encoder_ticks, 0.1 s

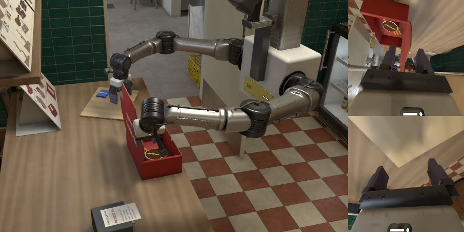R joints 87 53 -87 85 86 -90 -89, 587 -369 99, 2 -3 -100, -86 -52 -1, 94. L joints 99 25 -90 46 122 -89 -73, 691 185 231, -6 -50 -86, 99 -12 0, 46. Torso joints 304. Base. Camera 1130 1274 1022, -38 -77 -51, -90 44 2
3039,2647,1056,3018,3028,1023,1039,94,3169,2327,1021,2571,3441,1032,1214,46,304,0,0,2048

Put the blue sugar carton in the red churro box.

3039,2679,1042,2953,3029,1048,882,94,3169,2328,1021,2572,3441,1033,1214,46,304,0,0,2048
